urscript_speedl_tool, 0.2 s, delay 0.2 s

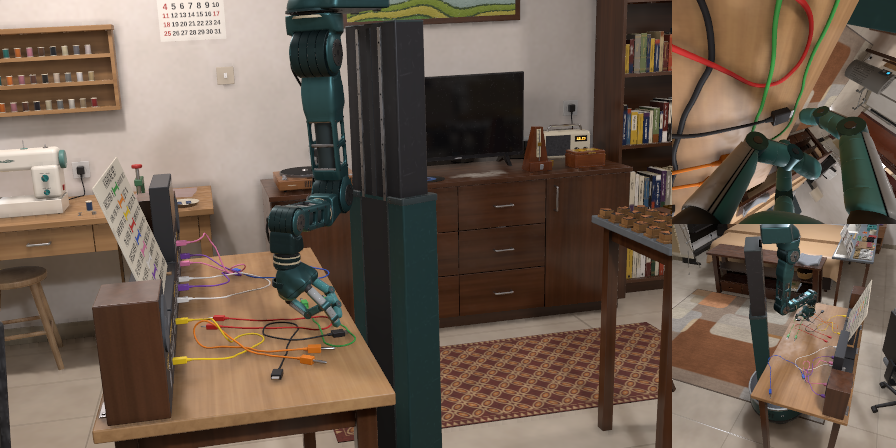R -43 593 1585, 60 80 -5, 80 -60 -6, 43, tips 0 29 107, 26 15 152, -26 15 153. Base. Camera 628, -1 23 97, 100 5 0

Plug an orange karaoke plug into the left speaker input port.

speedl(in_tool([0.000, 0.000, 0.000, 0.00, 0.00, 0.00]), a=5)
rq_move(182)
set_thumb([0.000, 0.000, 0.000])
set_index([0.000, 0.000, 0.000])
set_middle([0.000, 0.000, 0.000])
set_base([0.000, 0.000, 0.00])
